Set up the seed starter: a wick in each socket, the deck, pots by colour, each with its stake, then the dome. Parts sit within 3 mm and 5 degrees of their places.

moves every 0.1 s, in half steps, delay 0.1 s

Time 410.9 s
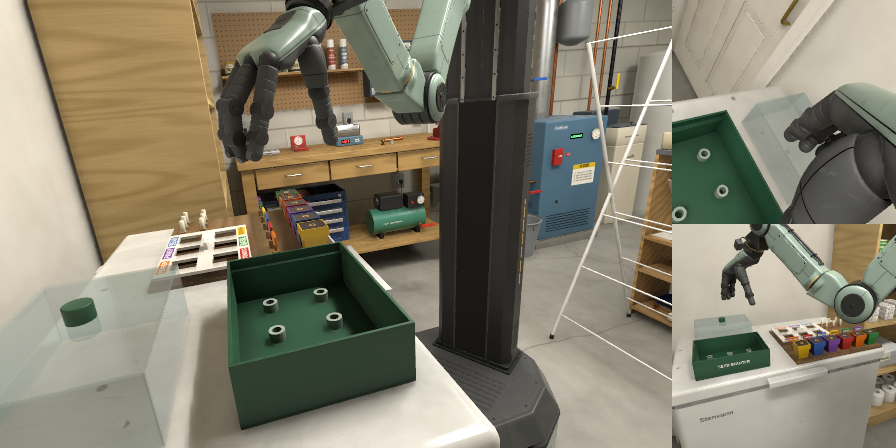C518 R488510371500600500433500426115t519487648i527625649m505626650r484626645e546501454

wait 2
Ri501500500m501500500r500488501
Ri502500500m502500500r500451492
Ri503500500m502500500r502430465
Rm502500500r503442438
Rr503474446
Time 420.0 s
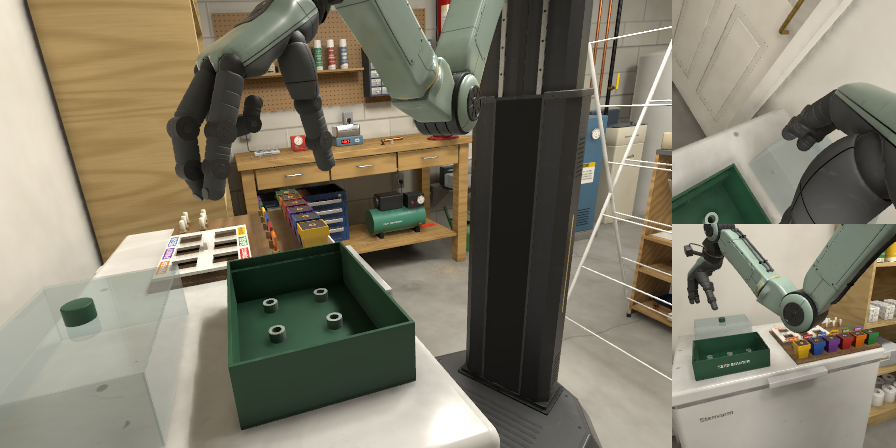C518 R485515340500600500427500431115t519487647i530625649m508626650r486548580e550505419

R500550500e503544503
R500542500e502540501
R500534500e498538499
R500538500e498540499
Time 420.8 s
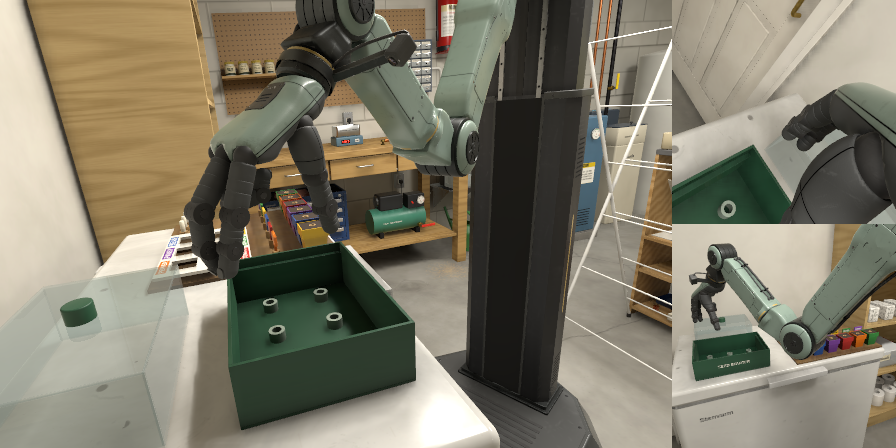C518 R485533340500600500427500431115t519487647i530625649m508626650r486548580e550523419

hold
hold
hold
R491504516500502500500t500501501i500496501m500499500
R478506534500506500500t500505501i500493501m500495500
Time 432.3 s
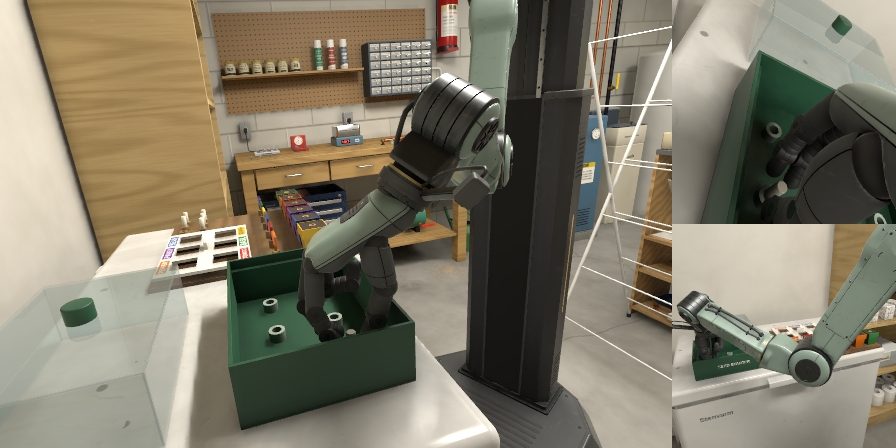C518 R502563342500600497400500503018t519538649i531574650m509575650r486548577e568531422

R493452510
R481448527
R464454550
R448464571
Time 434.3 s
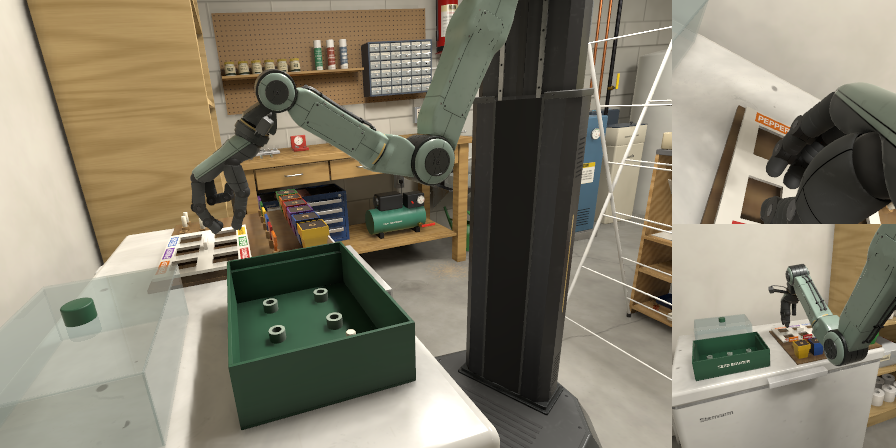C518 R444550421501600498400500497018t519537649i531574650m509575650r486548579e547532450

R436502589
R434502589
R434502589
R436502588501498503500
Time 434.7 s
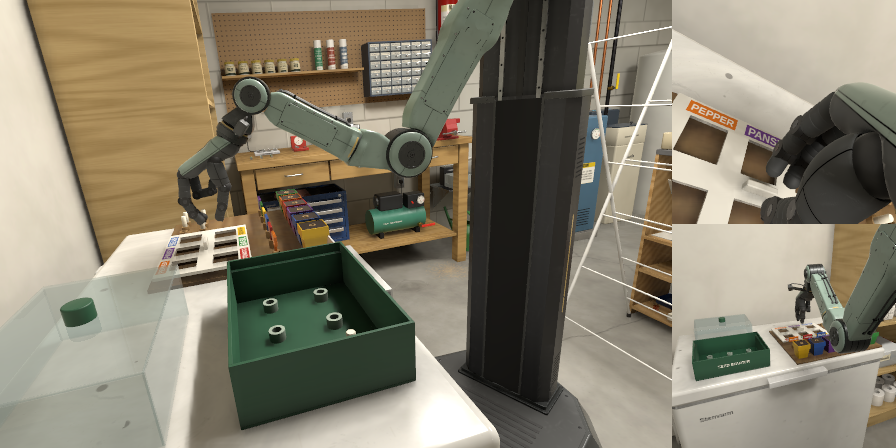C518 R429551441501600499400501496018t519537649i531574650m509575650r486548579e537528457

R436502588
R436502589502498501500
R434504589
R434506589
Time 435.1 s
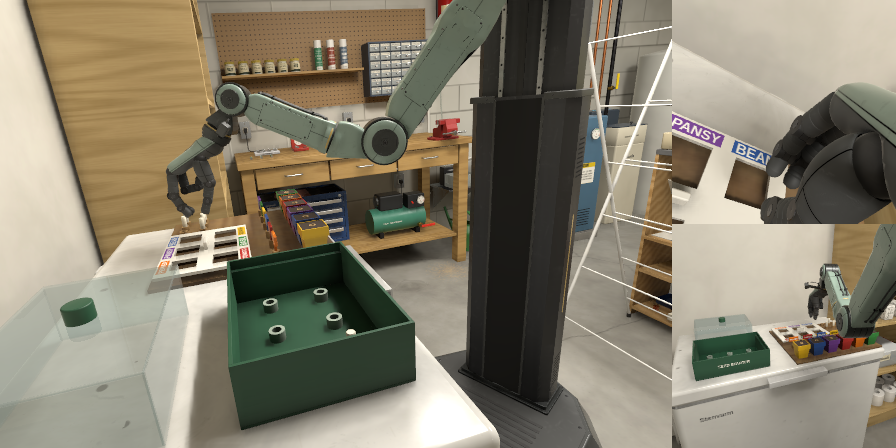C518 R415551461501600499400501495018t519537649i531574650m509575650r486548579e526521465

R437508586501498503500
R440512580
R452518562
R472522538
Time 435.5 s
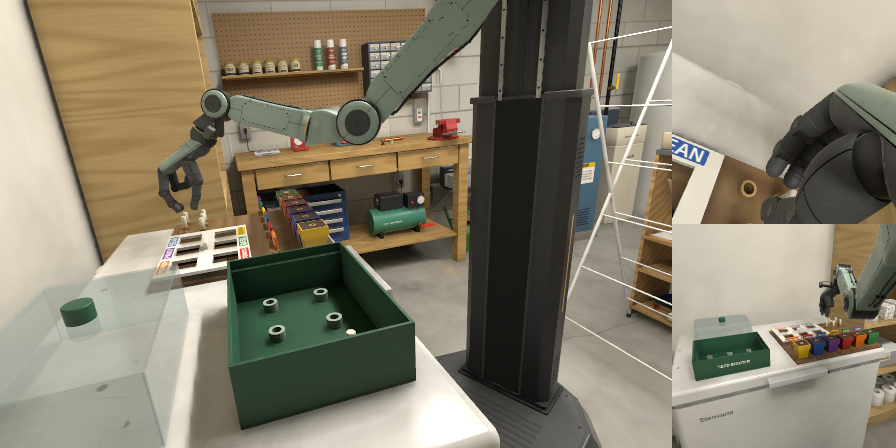C518 R401553480501600499400501493018t519537649i531574650m509575650r486548579e514509474

R486518516
R497508503
hold
R501500498
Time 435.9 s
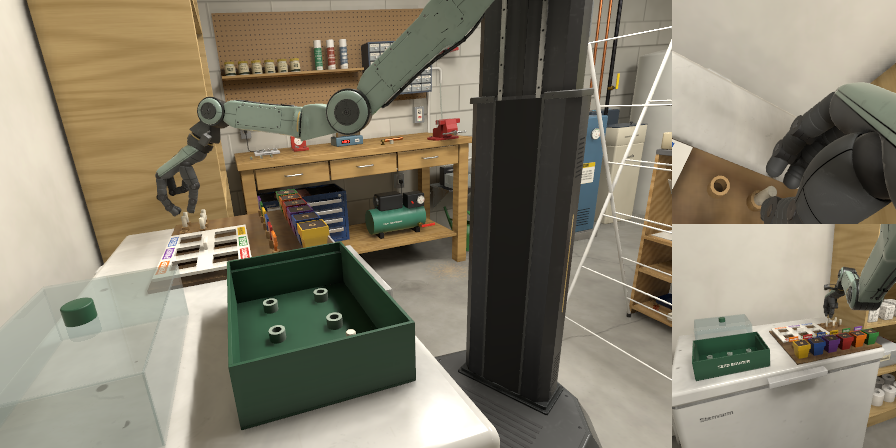C518 R397557486500600499400500493018t519537649i531574650m509575650r486548579e511505477

hold
R498512499t500504500i500498500m500497500
R498534499t500505500i500496500m500495500
R499536497t500505500m500495500
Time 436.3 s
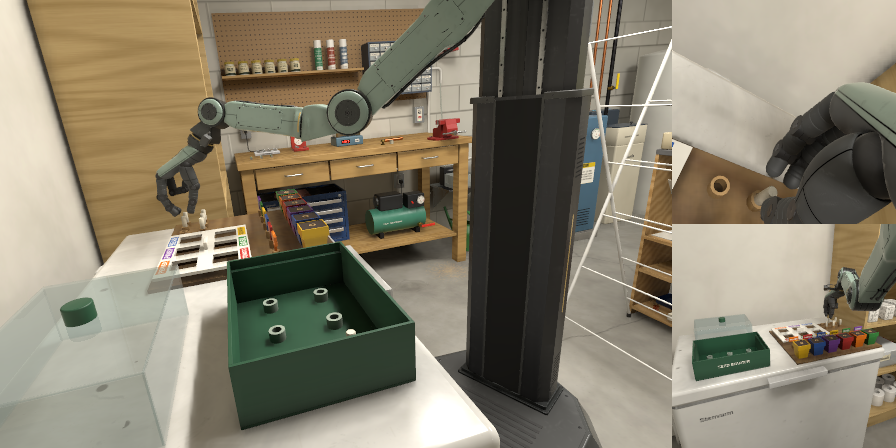C518 R396558486500600500400500494017t519538649i531574650m509574650r486548579e511505477

R499520497t500505500i500496500m500495500
Rt500504500i500496500m500495500
Rt500504500i500496500m500495500
R502496501t500499500i500496501m499500500
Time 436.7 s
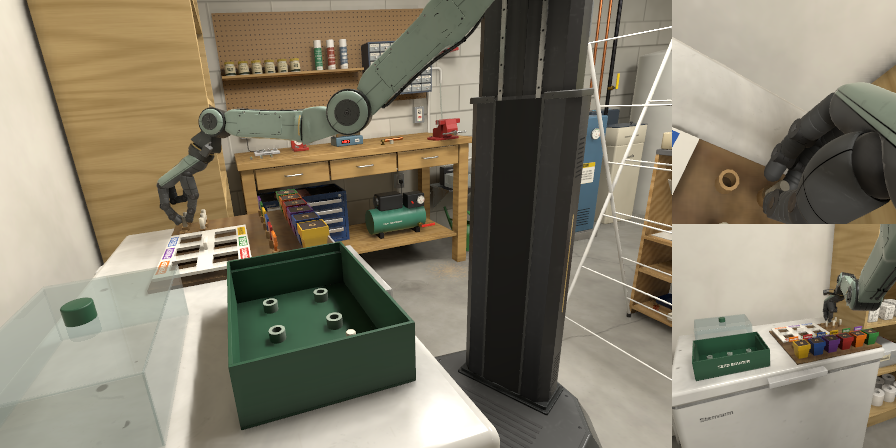C518 R396563485500600500400500493006t519544649i531569650m509568650r486548579e511505477

R502490501i500496500
R500480500t500502499m500498499
R500466500t500507499i499499499m500495499r500500499
R510458487r500500497
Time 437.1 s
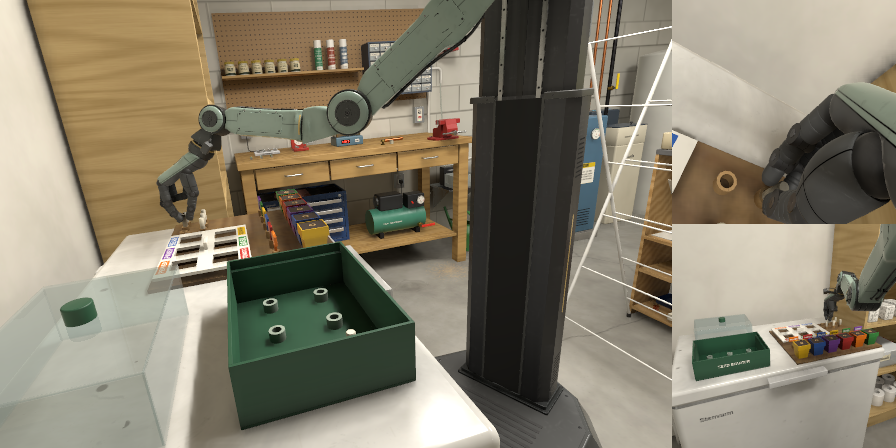C518 R396561485500600500400500494004t519543649i531564650m508568650r486548579e511505477

R525460469r500500496
R541470448i500499499m500496498
R555476431t500505498i500498499r500501497
R565482419501502498500r500501497
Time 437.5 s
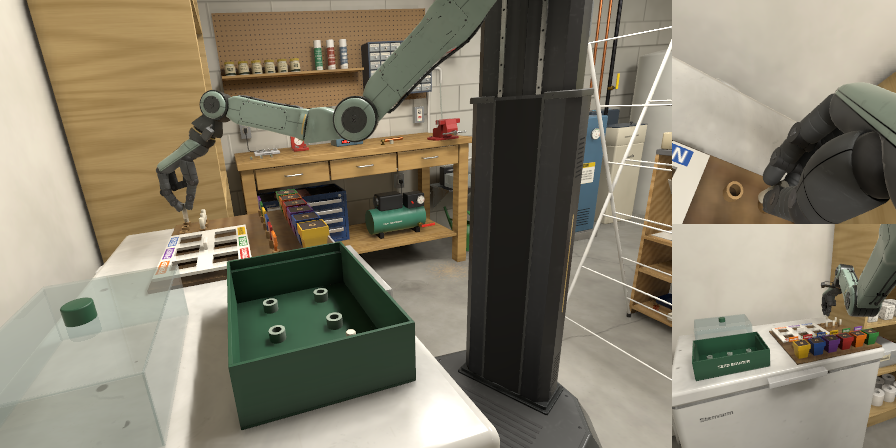C518 R401552479499600500400499494002t520545649i530565650m508567651r486548576e515511473

R569486415
R570490413499502497500r500501498
R569494415499502497500
R569494415
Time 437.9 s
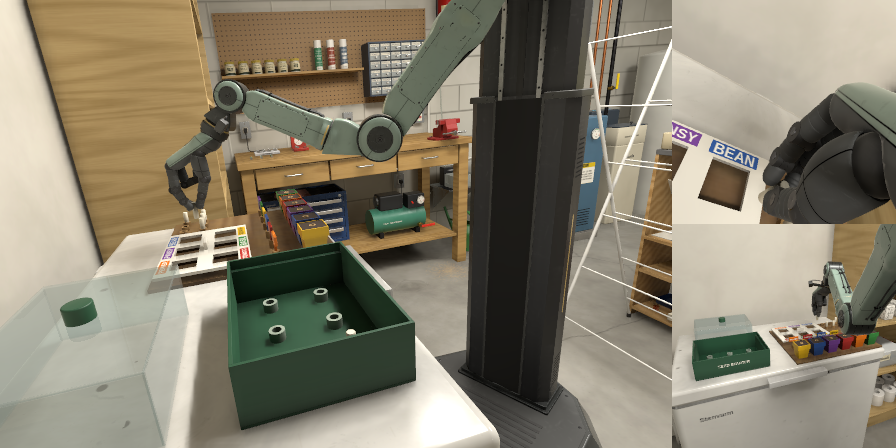C518 R416549461499600500400499495002t520545649i531565649m508567651r486550572e527521464

R570494413499502497500
R570494413
R570496413501502498500
R568496412
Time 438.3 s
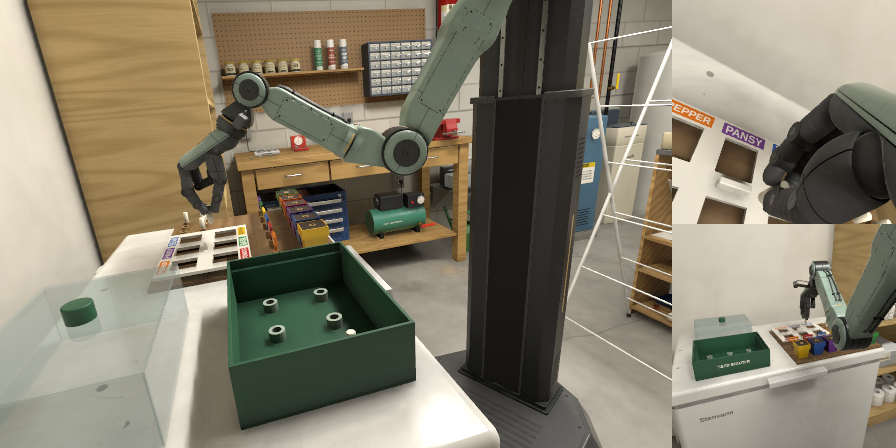C518 R431547443499600500400499497002t520545649i531565649m508567651r486550572e538528457

R568496412498502499500
R570494413
R570494413499502497500
R568494412
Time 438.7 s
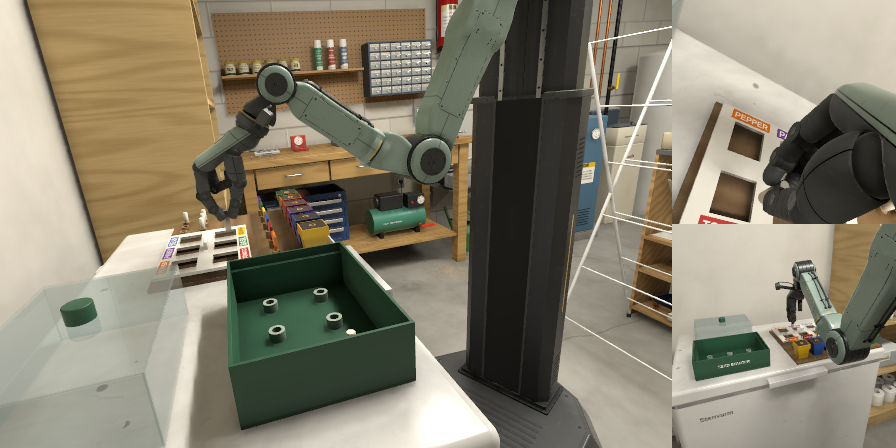C518 R446546424499600500400499498002t520545649i531565649m508567651r486550572e548533450

R570496413501502498500
R569494415
R569494415t499505498i500499500m499495497r500500499
R567494414499502497500
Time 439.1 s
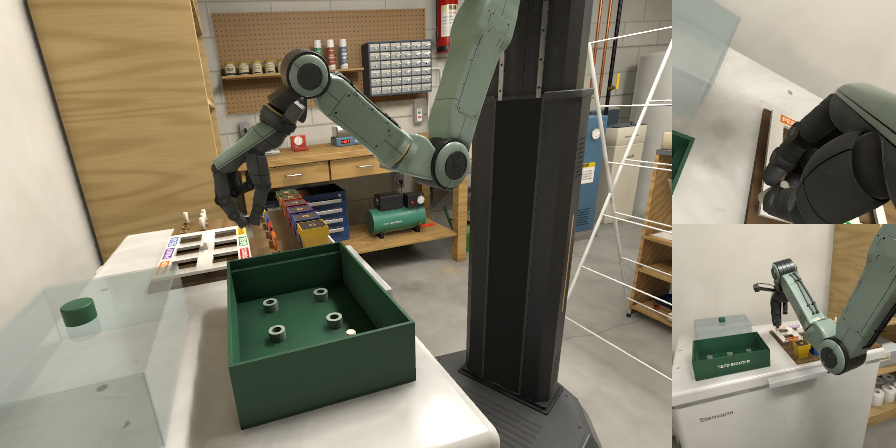C518 R461544405499600500400499500002t520545649i531565649m508567651r486550572e555534444

R567496414
R567496414
R569500415500502500500
R568506417
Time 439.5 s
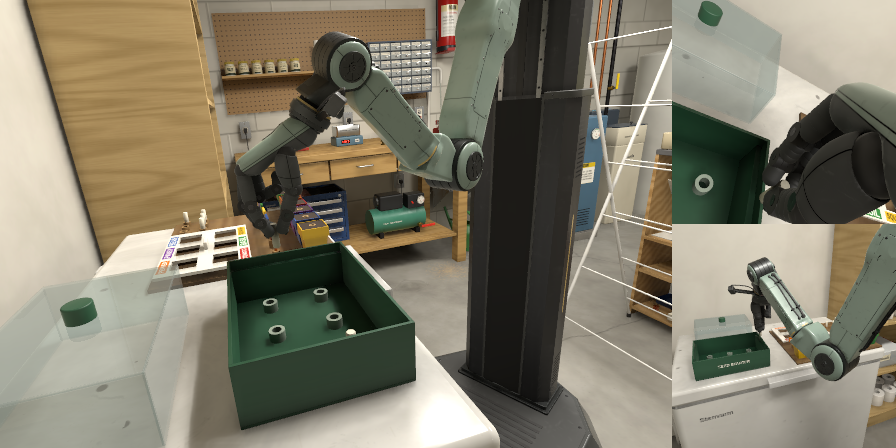C518 R477543386500600500400500501001t520545648i531564650m508566650r486550571e560534437

R568514417
R561526422499502497500
R551542435
R538550454
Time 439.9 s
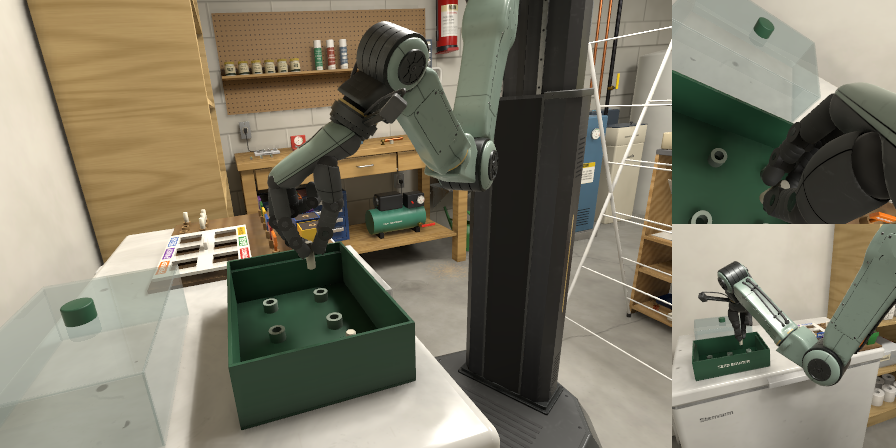C518 R491546368500600501400500503001t520545648i531564650m508566650r486550571e565534431

R520550476
R508538493
R503518499t498504499m500496499
R500504500i499500500m500497499r500500501
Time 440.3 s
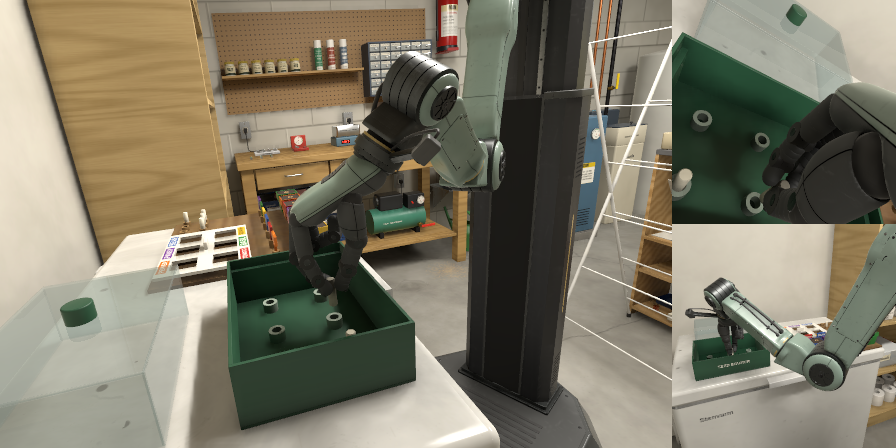C518 R497557361500600501400500504001t520545648i531564650m508566650r486550571e568534431

hold
Rr500499502
Rm500496498
hold
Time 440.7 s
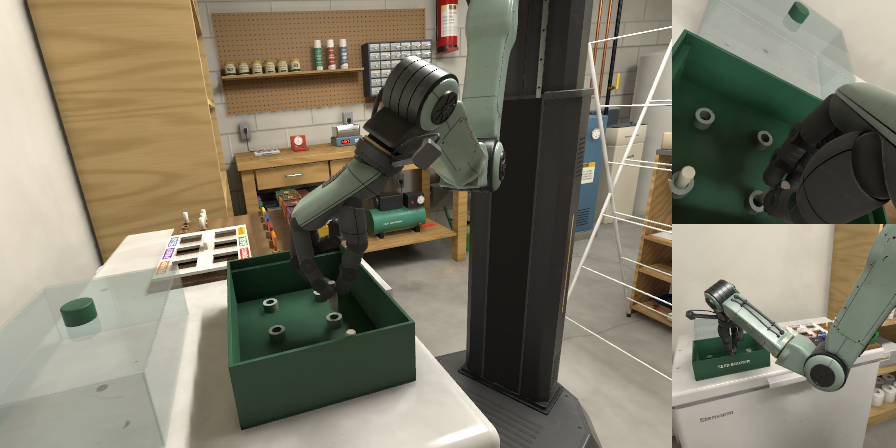C518 R497557361500600500400500503002t519545649i530565650m508567650r486550572e568535431

R497500501
hold
hold
R500498500
hold
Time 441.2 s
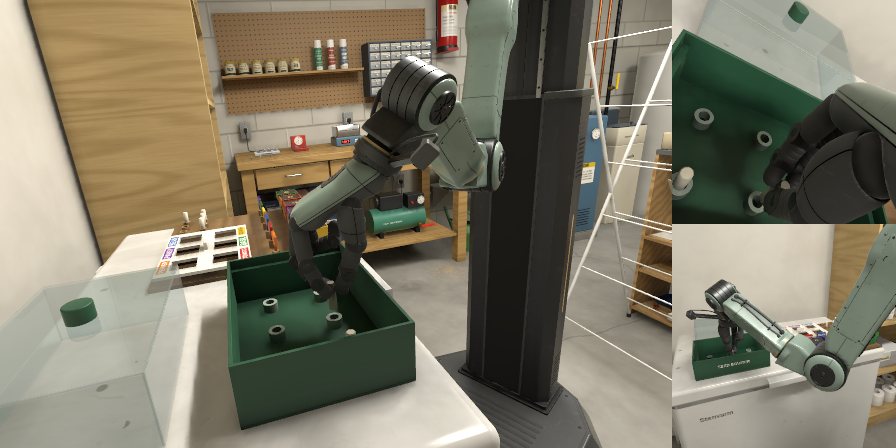C518 R496557361500600500400500503002t519545649i530565650m508567650r486549573e568535431

R500500500
R500508500499500502500
R499518502
R499520502
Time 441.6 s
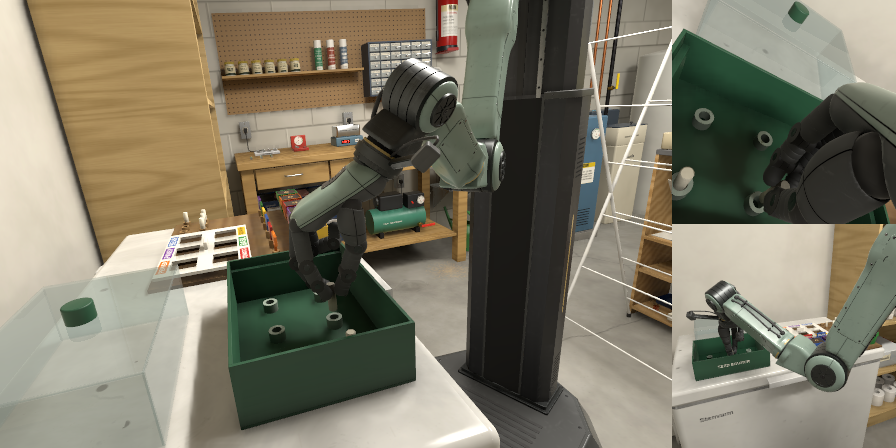C518 R496558361500600500400500503002t519545649i530565650m508567650r486549573e568535432

R500518500
R500518500
R500520500
R500514500
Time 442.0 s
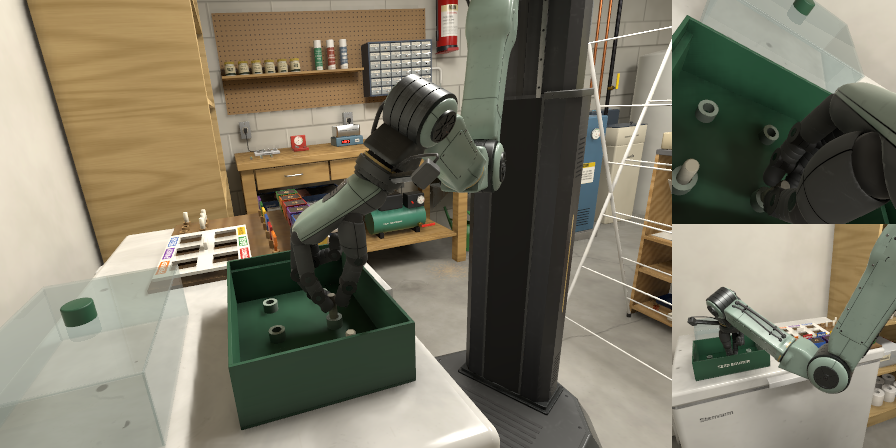C518 R496563361500600500400500503002t519545649i530565650m508567650r486549573e569535433

hold
hold
Rt499503499m500497499
Rt500501500m500499500
Rt500499500m500501500
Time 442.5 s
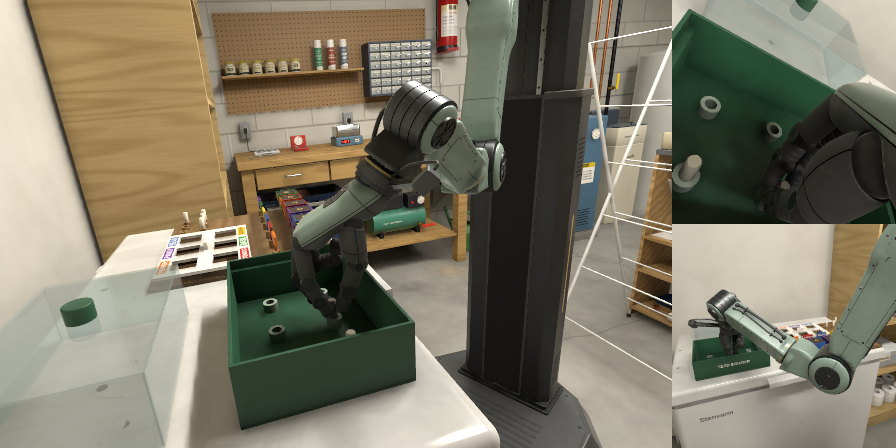C518 R496564361500600500400500503002t519545649i530565650m508567650r486549573e570536434

Ri500501500
Rt500499500i500502500
Rt500499500i500502500m500501500
Rt500497500i500503500m500503500
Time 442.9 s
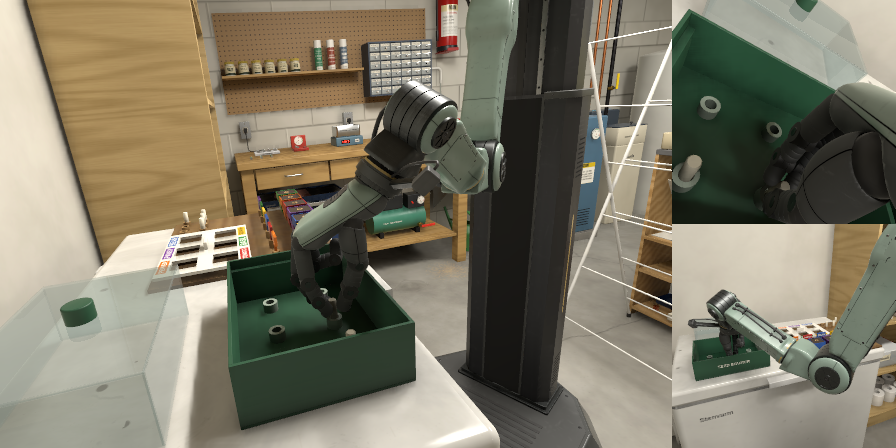C518 R496564361500600500400500503004t520543649i530566650m508568650r486549573e570536434

Rt500494499i500507500m500507499r500500502
Rt500495500r500499504
Rt500497500i501505500r500499505
R500496500
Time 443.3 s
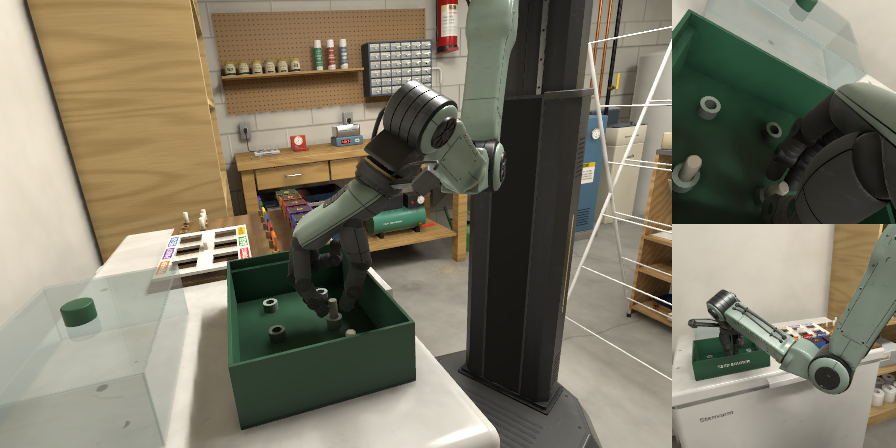C518 R496564361500600500400500503015t519538648i530572650m508574650r486549575e570536434

R500480500r500500503
R499460502
R489452515
R477452531
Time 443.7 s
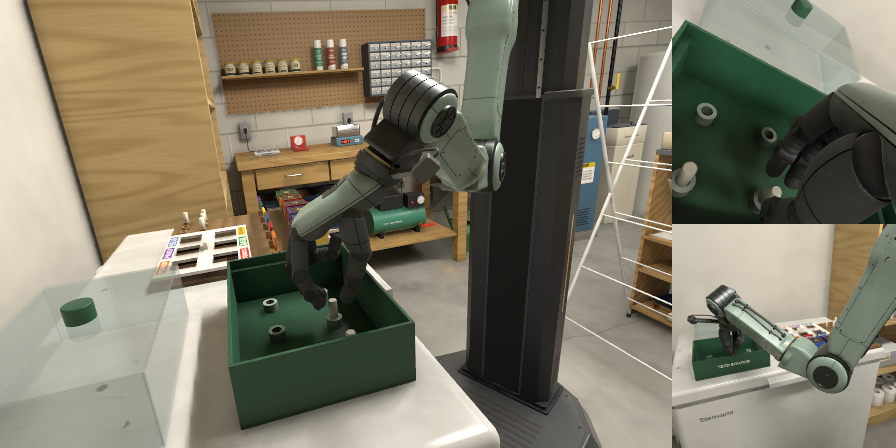C518 R496559361499600500400499503018t519537649i531574650m508575649r486548579e569535432

R461458553
R445468569500498500500
R437482581
R435490585500498500500
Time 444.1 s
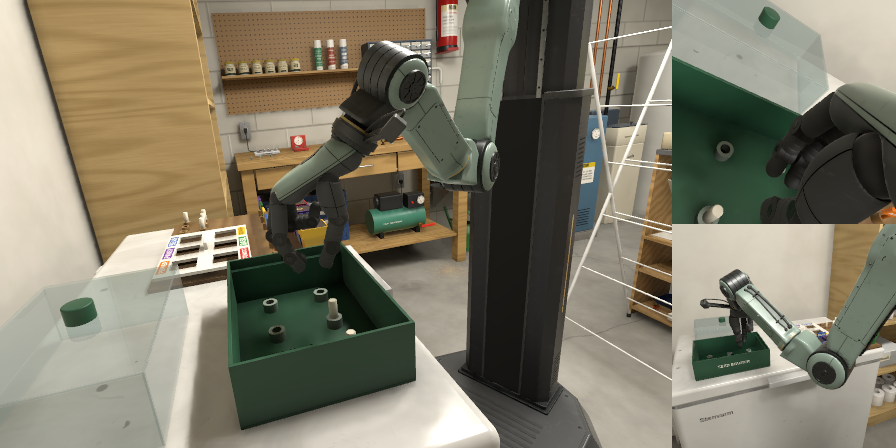C518 R488550372500600499400500503018t519537649i531574650m508575649r486548580e565535435

R435494585
R435498585502498501500
R435502585
R435504585
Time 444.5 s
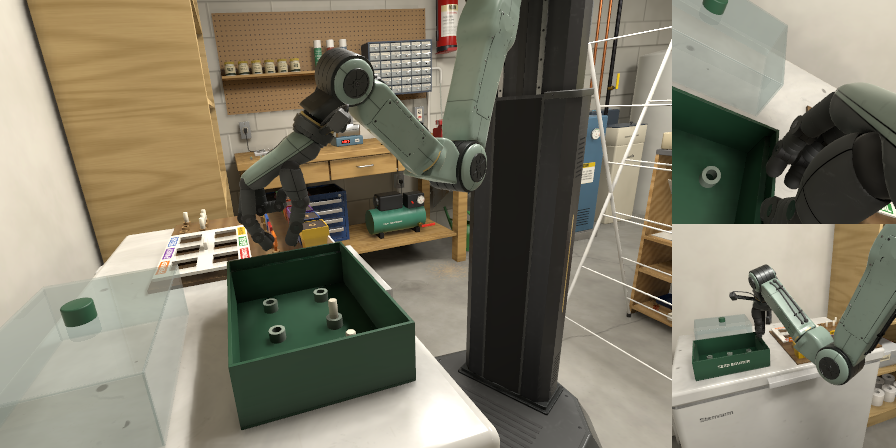C518 R474549391500600499400500501018t519537649i531574650m508575649r486548580e561536441

R435504585499498502500
R435502585
R435502585502498501500
R436504583
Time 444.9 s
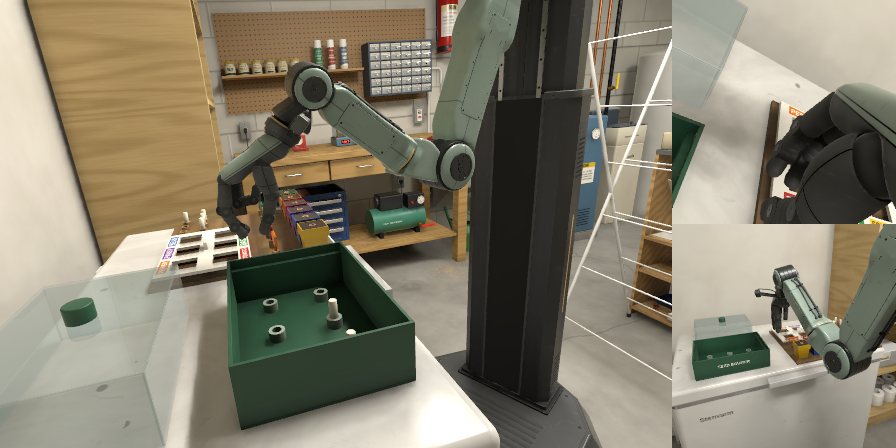C518 R459549410500600499400500499018t519537649i531574650m508575649r486548580e557535447

R436504583
R435502585501498503500
R435502585
R435502585
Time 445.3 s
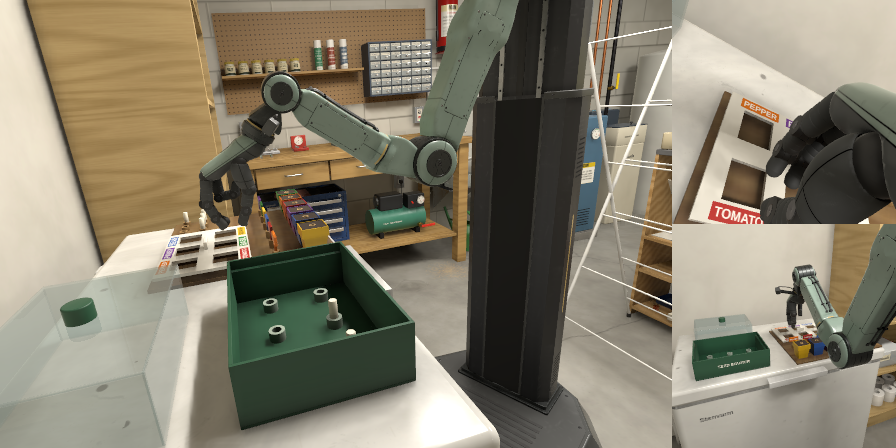C518 R445550428500600500400500498018t519537649i531574650m508575649r486548580e549533452

R437504586500500500500
R435504585500498500500
R436504583
R436502583501498503500
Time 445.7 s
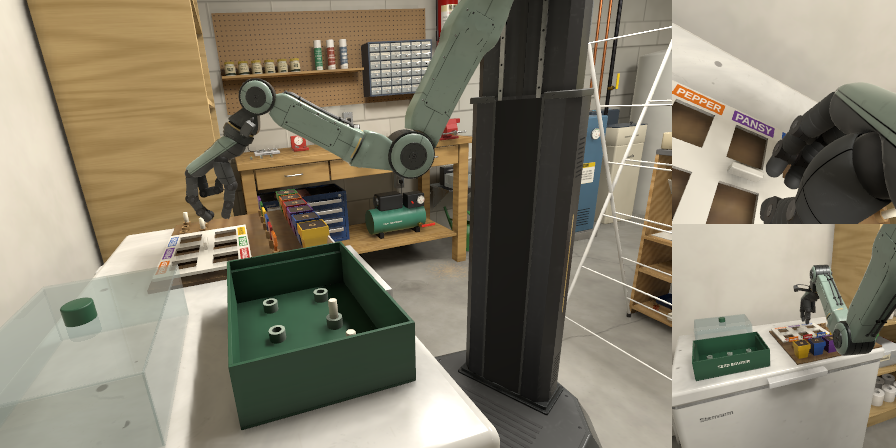C518 R431551447501600499400501497018t519537649i531574650m508575649r486548580e539529459

R435502585
R435502585
R436504583502498501500
R436504583
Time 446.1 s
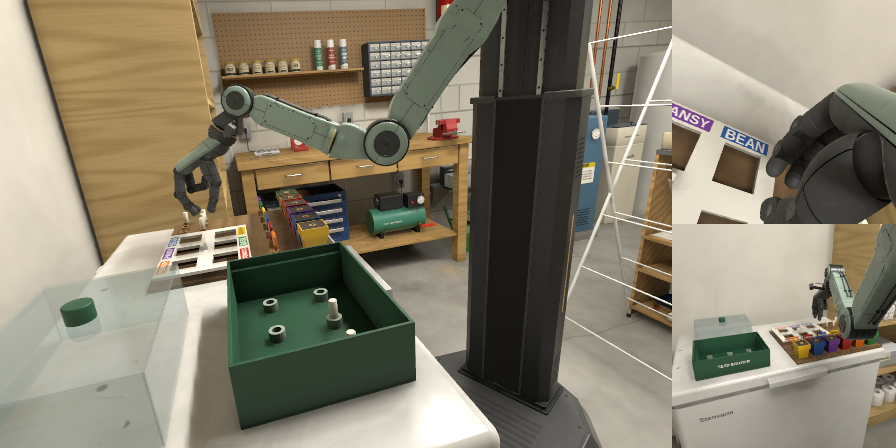C518 R416552466500600499400500495018t519537649i531574650m508575649r486548580e527522467

R436502583
R436502583
R442506575501498503500
R449510565
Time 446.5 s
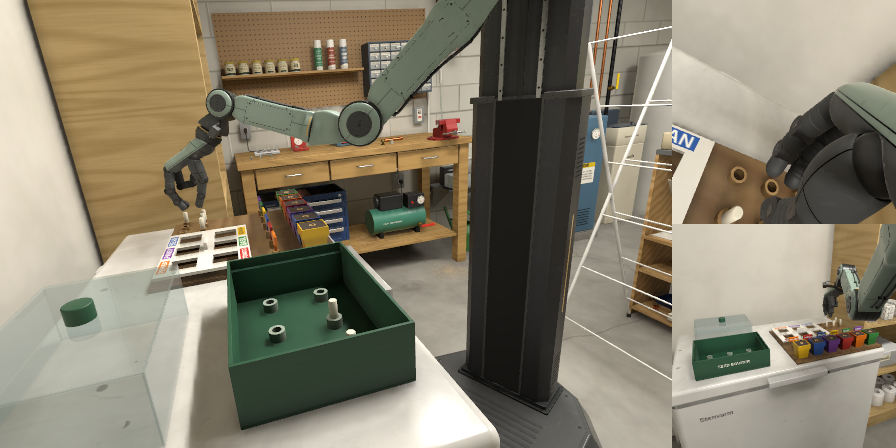C518 R402553485501600500400501494018t519537649i531574650m508575649r486548580e515510476

R461514548
R477516527
R491514511
R497506501
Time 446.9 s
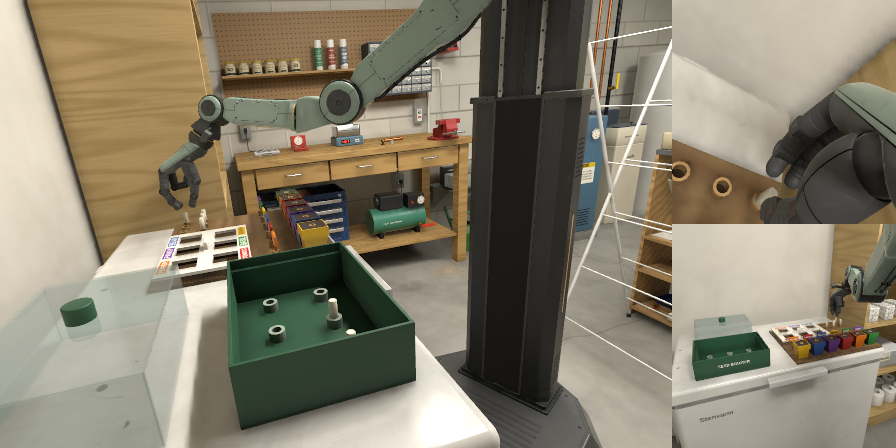C518 R394556496501600500400501493018t519537649i531574650m508575649r486548580e507499482

hold
hold
hold
hold
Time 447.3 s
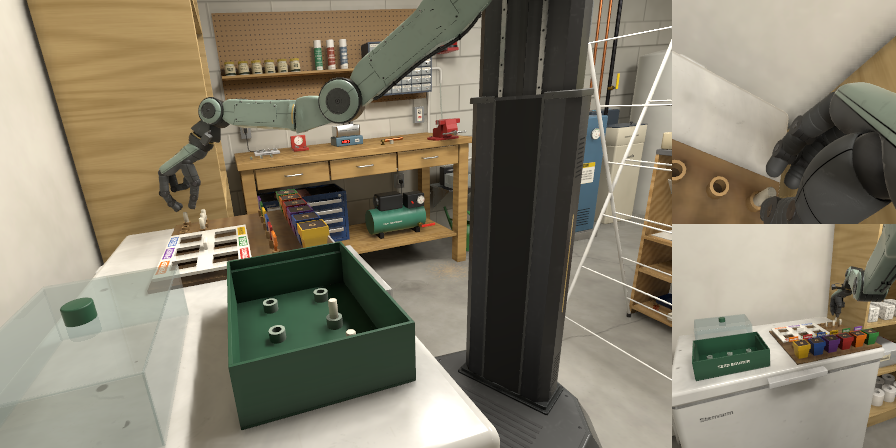C518 R393557496500600500400500493018t519537649i531574650m508575649r486548580e507499482

hold
R501502498
hold
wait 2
R500520500t500502500i500499500m500499500
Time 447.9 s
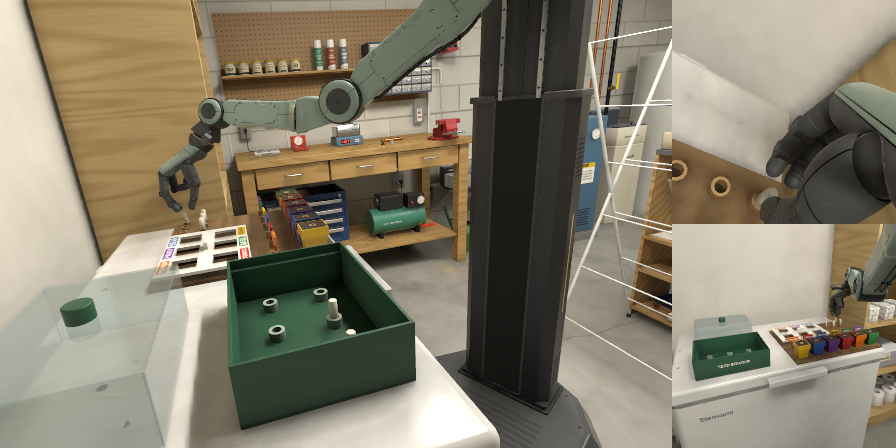C518 R393557496500600500400500493018t519537649i531574650m508575649r486548580e507499482

R500540500t500505500i500496500m500496500
R500530500
Rt500505500i500496500m500496500
R500500500t500504500i500496500m500496500
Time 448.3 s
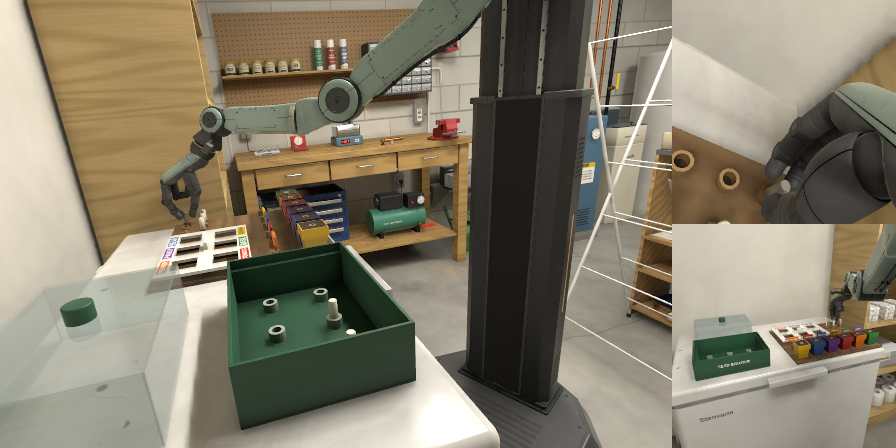C518 R393563496500600500400500493011t520541649i531571650m508572650r486548580e506498482

R502500501t500504500i500496500m500496500
R500494500t500504500i500496500m500496500
R500486500t500499500i500496500m500501500
R501474498i500495500
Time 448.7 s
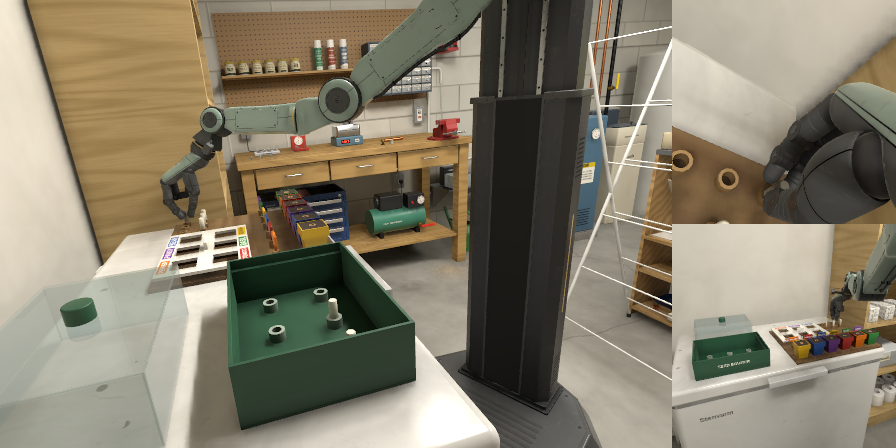C518 R393562496500600500400500493003t520545649i531566650m508569650r486548580e506498482

R504464495t500504499i499500500m500498499
R517462481t500507498i499500499m500496499r500500497
R531468466
R543476449t500504499i500499499r500500496
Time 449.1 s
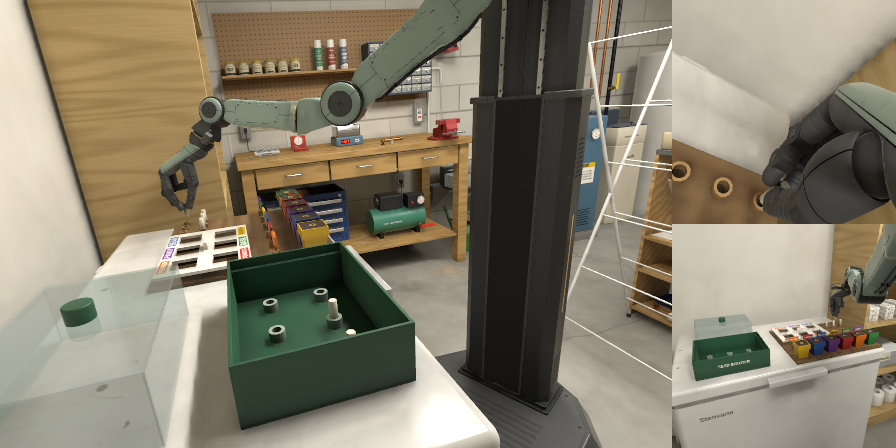C518 R395555495500600500400500494002t520546649i531565650m508569650r486548579e509501481

R549480439r500500497
R557484431499502497500t499504499r500500497
R563486423r500501497
R567488418499502497500
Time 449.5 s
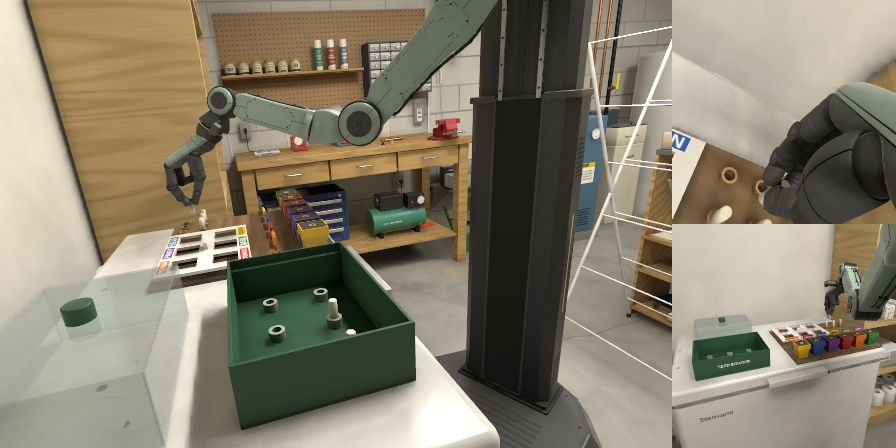C518 R405550482499600500400499494001t520546649i531564649m508569650r486548574e518513474

R568490417
R568492417500502500500
R568492417m500496498r500501499
R570492417499502497500
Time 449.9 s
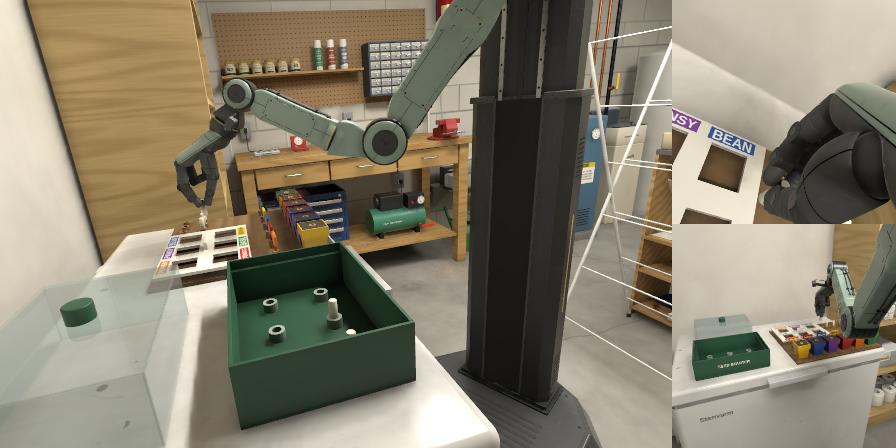C518 R420548465499600500400499496001t520546649i531564649m508569650r486549572e530524466

R569494419
R568494417499502497500
R568492417
R568492417499502497500
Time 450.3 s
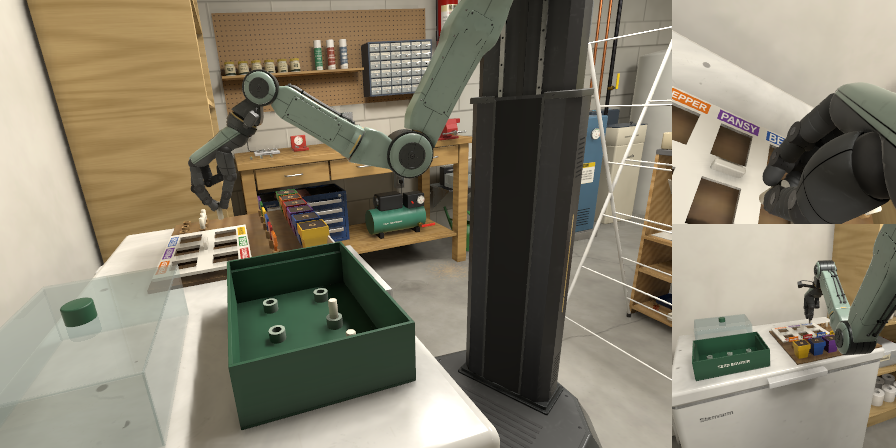C518 R435546447499600500400499498001t520546649i531564649m508569650r486550571e541530458

R568494417
R568492417501502498500
R570492417
R568492417
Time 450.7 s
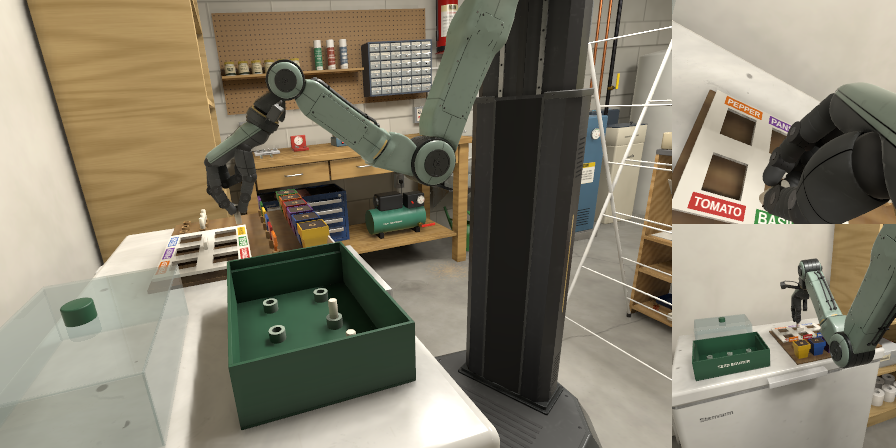C518 R450544429499600500400499499001t520546649i531564649m508569650r486550571e550534452

R567494418498502499500
R567494418
R570494417499502497500
R568494417
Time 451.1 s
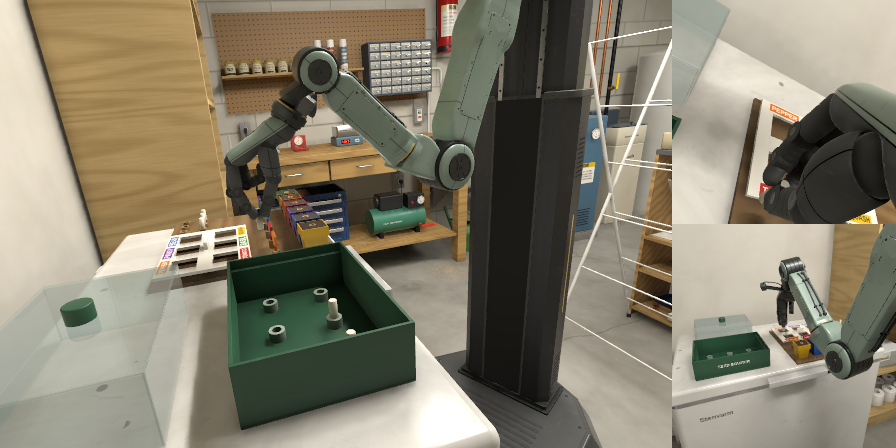C518 R465543411499600500400499501001t520546649i531564649m508569650r486550571e558536447

R567500418501502498500
R567510420
R566520422
R559534432498502499500
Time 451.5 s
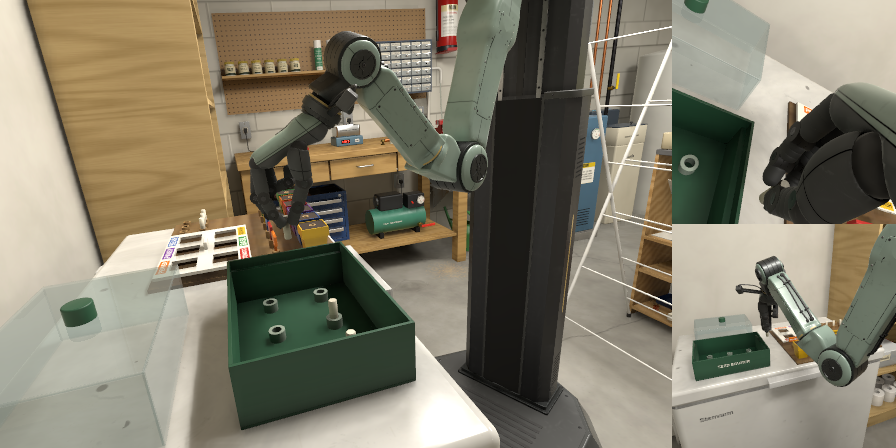C518 R480543393499600501400499503001t520546649i531564649m508569650r486550571e564536442

R546548446
R530554463
R514552482
R504536495
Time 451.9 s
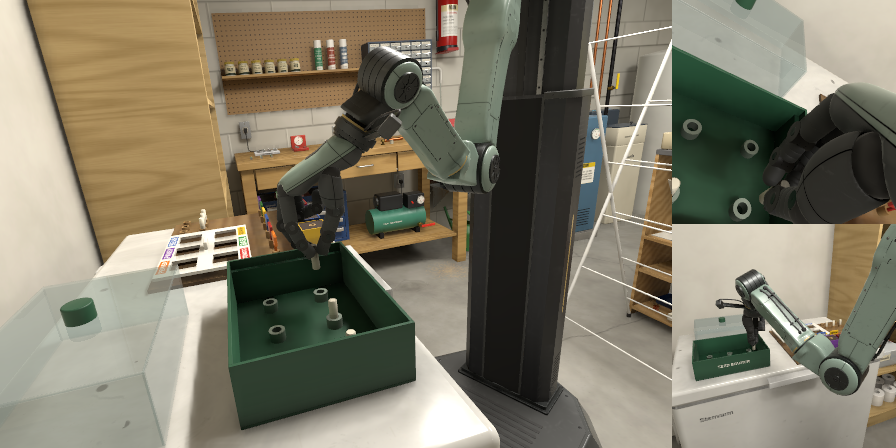C518 R491552381499600500400499504001t520546649i531564649m508569650r486550571e570538441

R500516500
R500504500
hold
hold
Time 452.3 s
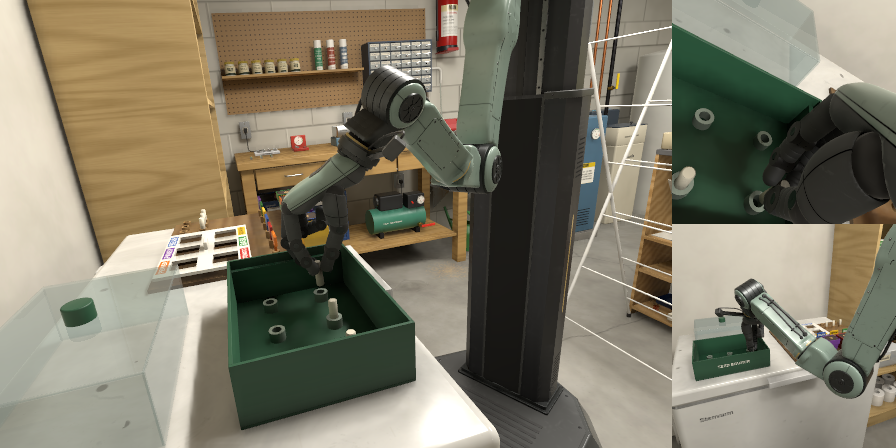C518 R491557380500600500400500504001t520546649i531564649m508569650r486550571e571538443

R500502500500500504500
R502504501499500508500
R502510501499500506500
R500512500
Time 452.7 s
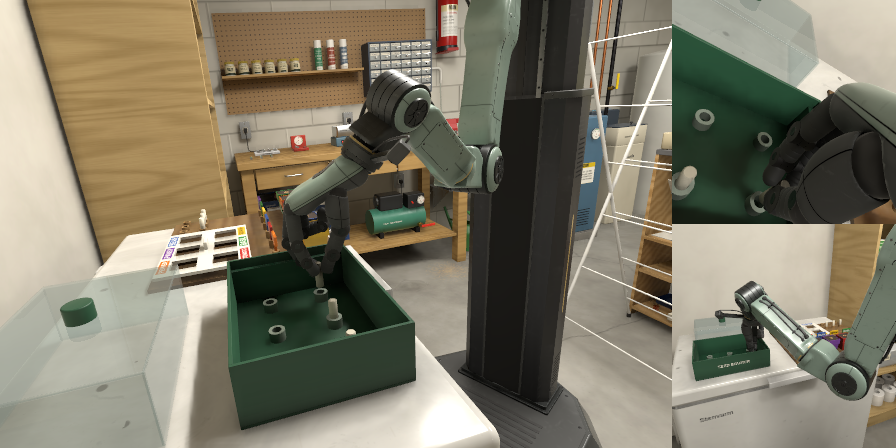C518 R491558380496600499400496503001t520546649i531564649m508569650r486550571e573539444

R500516500
R500516500
R500518500
R500518500
